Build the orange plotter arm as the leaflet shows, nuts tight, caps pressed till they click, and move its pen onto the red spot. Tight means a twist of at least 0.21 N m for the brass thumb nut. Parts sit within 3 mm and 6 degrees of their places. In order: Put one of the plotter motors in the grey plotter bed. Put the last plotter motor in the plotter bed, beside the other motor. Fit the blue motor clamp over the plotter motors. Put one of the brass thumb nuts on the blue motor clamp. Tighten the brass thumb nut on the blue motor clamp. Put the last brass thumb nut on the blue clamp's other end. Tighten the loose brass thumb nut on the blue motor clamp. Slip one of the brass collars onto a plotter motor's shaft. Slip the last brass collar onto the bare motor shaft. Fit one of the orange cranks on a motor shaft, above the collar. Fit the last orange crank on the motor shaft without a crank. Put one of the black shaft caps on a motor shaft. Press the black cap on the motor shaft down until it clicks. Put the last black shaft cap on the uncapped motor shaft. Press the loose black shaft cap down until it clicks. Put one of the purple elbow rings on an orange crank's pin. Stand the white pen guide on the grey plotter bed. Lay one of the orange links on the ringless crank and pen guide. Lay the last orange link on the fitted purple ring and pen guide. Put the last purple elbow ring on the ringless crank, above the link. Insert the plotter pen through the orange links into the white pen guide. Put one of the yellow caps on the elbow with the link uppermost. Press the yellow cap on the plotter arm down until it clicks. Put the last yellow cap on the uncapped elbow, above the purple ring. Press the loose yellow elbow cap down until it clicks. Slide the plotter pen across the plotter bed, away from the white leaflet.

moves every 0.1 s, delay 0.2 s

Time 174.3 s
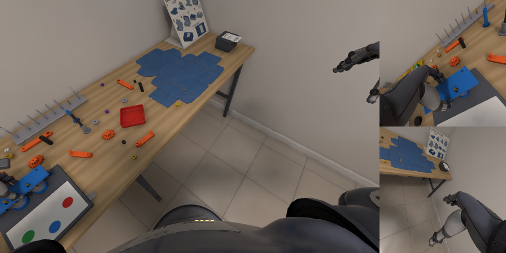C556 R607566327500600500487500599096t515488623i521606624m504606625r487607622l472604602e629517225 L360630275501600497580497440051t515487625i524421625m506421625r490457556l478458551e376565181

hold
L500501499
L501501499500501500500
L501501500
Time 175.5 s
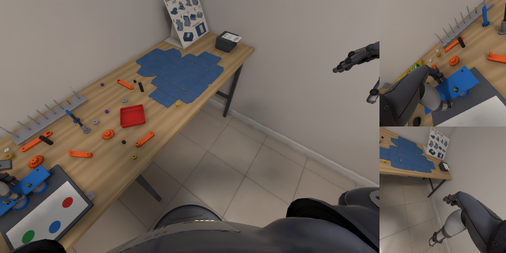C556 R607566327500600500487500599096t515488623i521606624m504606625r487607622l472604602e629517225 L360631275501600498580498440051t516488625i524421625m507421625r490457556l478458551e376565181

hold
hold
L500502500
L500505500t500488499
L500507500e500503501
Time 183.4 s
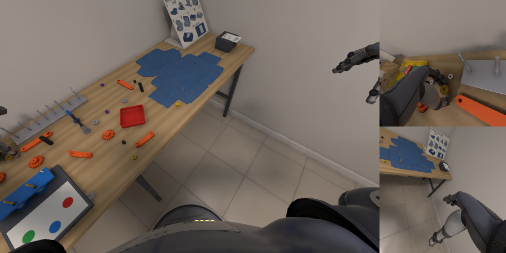C556 R607567327500600500487500599096t515488623i521606624m504606625r487607622l472604602e629517226 L316645310500600500599500514035t515479625i523429625m507429625r490460566l479461560e363555248

Lt500493499i500505500m500505500
Lt500493499i500505500m500505500
Lt500497499i500505500m499500500
L499500500t501493498i500502499m500502498r500500499l500500499
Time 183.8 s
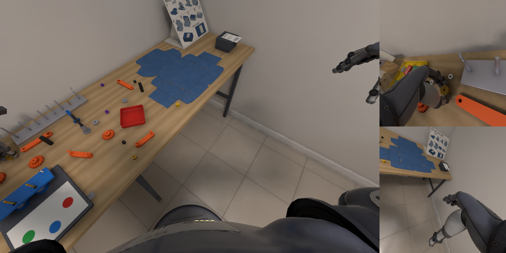C556 R607567327500600500487500599096t515488623i521606624m504606625r487607622l472604602e629517226 L316645310500600500599500514024t515475625i523436625m507436626r490460566l479461560e363555248

L500499500500501500500t501487497i499504498m500505498r500500497l500500497
L503494501500502500500t502483495i499506497m500507497l501500497
L508486502500505500500t501484496r500500497
L517474505500511500500m499508497r500500497l501499497
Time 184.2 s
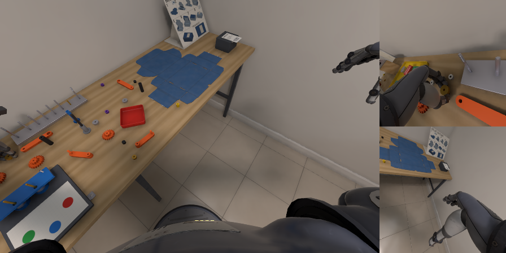C556 R607567327500600500487500599096t515488623i521606624m504606625r487607622l472604602e629517225 L316645310500600500599500513021t515473624i524437625m507436625r490460565l478461559e363555248

L526464508500517500500r500500497
L533460510500522500500t501486496r500500497
L536459512500525500500r500500497l500500498
L538458513500525499500
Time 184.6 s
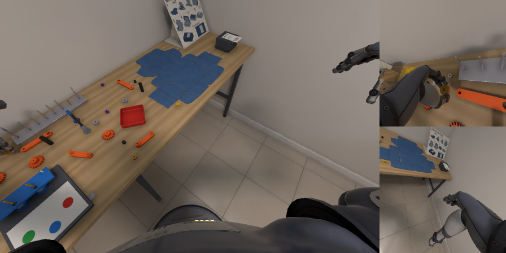C556 R607567327500600500487500599096t515488623i521606624m504606625r487607622l472604602e629517225 L323635313500600500600500497020t515472624i524437625m506437625r490460561l479460555e362551240

L538458513500525499500i498507498r500499497l500499498
L538458512500526500500
L538458512500526500500
L538458512500525499500r499499499l500499499
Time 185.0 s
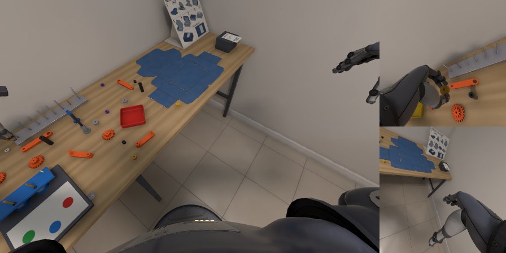C556 R607567327500600500487500599096t515488623i521606624m504606625r487607622l472604602e629517226 L340616318500600500591500459020t515472624i524437625m506437625r490460558l479460553e361549229

L538458513500525499500
L537458513500525499500
L538459512500525499500r500498499
L538459512500526500500
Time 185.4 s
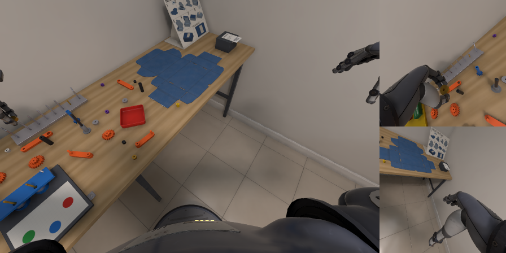C556 R607567327500600500487500599096t515488623i521606624m504606625r487607622l472604602e629517226 L357597323499600500569500427020t515472624i523437625m506437625r490459557l478458551e361548225

L538458513500526500500
L537458513500525499500e502486517
L536460512499524499500e503482520
L531467510500521500500
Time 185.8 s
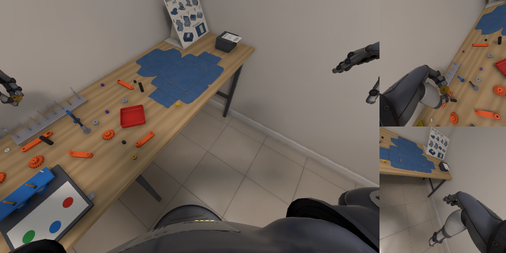C556 R607567327500600500487500599096t515488623i521606624m504606625r487607622l472604602e629517226 L372581328499600500540500408020t515472624i523437625m506437625r490457556l478458551e361545230

L524477508500516500500
L513489504500509500500
L505497501500504499500
L501501500
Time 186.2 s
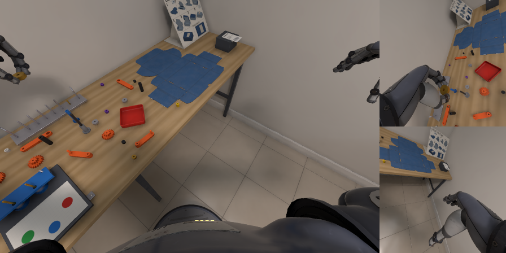C556 R607566327500600500487500599096t515488623i521606624m504606625r487607622l472604602e629517225 L387564333499600500507500400020t515472624i523437625m506437625r490457556l478458551e362538237

hold
hold
hold
B500500504
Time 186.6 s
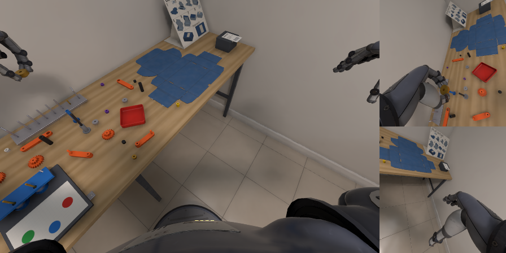C556 R607566327500600500487500599096t515488623i521606624m504606625r487607622l472604602e629517225 L389563334500600500500500400020t515472624i523437625m506437625r490457556l478458551e362538238

Lt500486496i499508498 B500500514
B500500528
L498500499 B500500542
R498500501 B500500554
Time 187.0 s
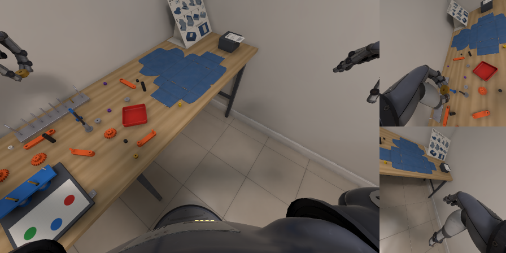C556 R607566327500600500487500599096t515488623i521606624m504606625r487607622l472604602e629517224 L389563334500600500500500400020t514472624i523437625m506437625r490457556l478458551e362538239

B500500562
L499500499 B500500568
B500500570
B500500570
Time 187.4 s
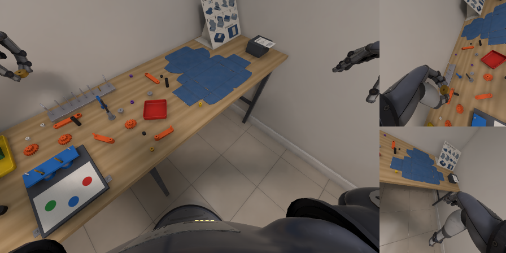C556 R607566328500600500487500599096t515488623i521606624m504606625r487607622l472604602e629517222 L389563334500600500501500400020t514472624i523438625m506437625r490457556l478458551e363538241

R499499500 B500500566
B500500560
B500500550
R501501499 B500500538
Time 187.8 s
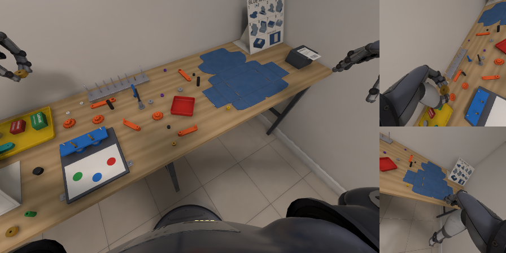C556 R607566328500600500487500599096t515488623i521606624m504606625r487607622l472604602e629517223 L389563333500600500500500400020t514472624i523438625m506437625r490457556l478458551e363538241

R502501499 L502499500 B500500525
R502500499 L502499501 B500500511
R502500499
L501500501
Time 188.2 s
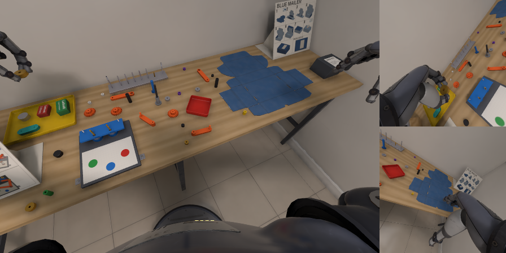C556 R607566328500600500487500599096t515488623i521606624m504606625r487607622l472604602e629517225 L389563334500600500500500400020t514472624i523438625m506437625r490457556l478458551e362538238

hold
hold
hold
L500508500500497500500
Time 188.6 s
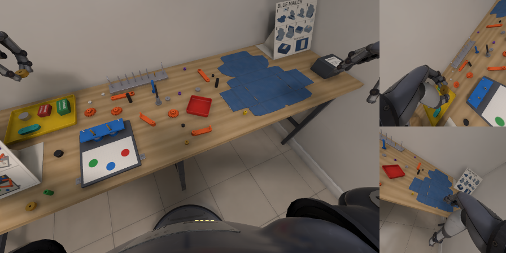C556 R607566327500600500487500599096t515488623i521606624m504606625r487607622l472604602e629517226 L389563334500600500500500400020t514472624i523438625m506437625r490457556l478458551e362538238

L500517500500493500500
L500530500500487500500
L500542500500483500500
L499549499500481500500
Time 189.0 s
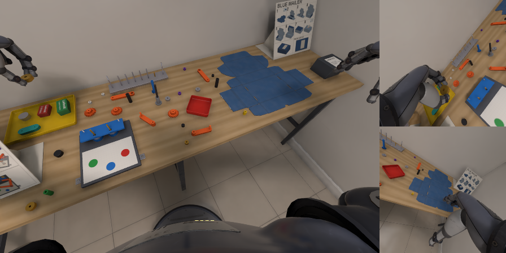C556 R607566327500600500487500599096t515488623i521606624m504606625r487607622l472604602e629517225 L389568334500600500508500400020t514472624i523438625m506437625r490457556l478458551e362539237

L499551499500479500500
L500552500501479500500
L501552501501479501500e502504515
L501551500500479501500e503503520
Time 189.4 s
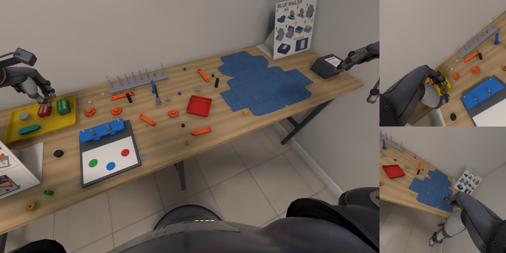C556 R607566327500600500487500599096t515488623i521606624m504606625r487607622l472604602e629517226 L389588334501600499534499406020t514472624i523438625m506437625r490457556l478458551e362543238

L500549500500479500500e504507523
L500544500500482500500e505508523
L500535500500487500500e505506519
L500521500500493500500
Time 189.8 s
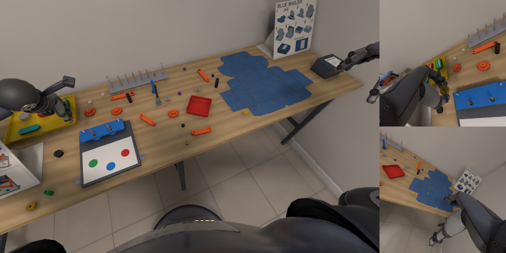C556 R607567327500600500487500599096t515488623i521606624m504606625r487607622l472604602e629517225 L389613334500600500565500424020t514472624i523438625m506437625r490457556l478458551e363546246

L500510499500497500500
hold
hold
hold
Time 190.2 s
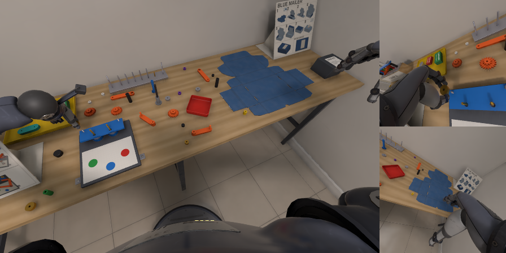C556 R607566327500600500487500599096t515488623i521606624m504606625r487607622l472604602e629517225 L389621334500600500572500430020t514472624i523438625m506437625r490457556l478458551e364547251

hold
L500500500
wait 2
L500502500t502486497i499508497
L500505501
L499509501
L499511500
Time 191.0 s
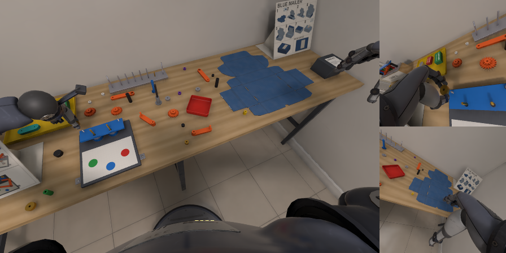C556 R607566327500600500487500599096t515488623i521606624m504606625r487607622l472604602e629517226 L389621334500600500572500430020t514472624i523438625m506437625r490457556l478458551e364548252

L500512500
L500511500
L500509500
L500506500
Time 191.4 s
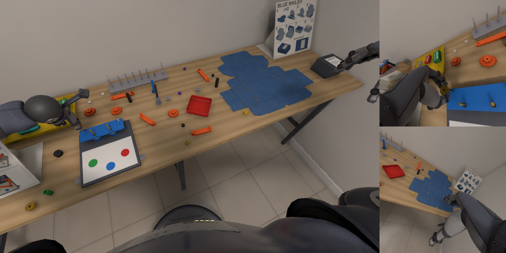C556 R607566327500600500487500599096t515488623i521606624m504606625r487607622l472604602e629517225 L389626334500600500572500430020t514473625i523439625m506438625r490457556l478458551e365549253

L500504501
hold
L499501500
L499500499
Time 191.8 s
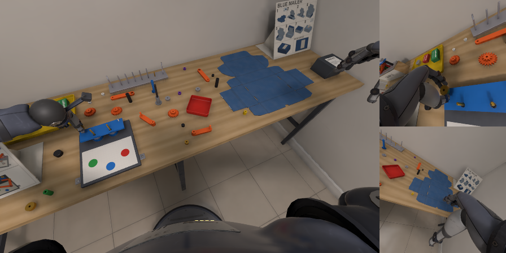C556 R607566327500600500487500599096t515488623i521606624m504606625r487607622l472604602e629517225 L389629334500600500572500430020t514473625i523439625m506438625r490457556l478458551e365550254

L500500498
L501500499
L501501500
L501501501
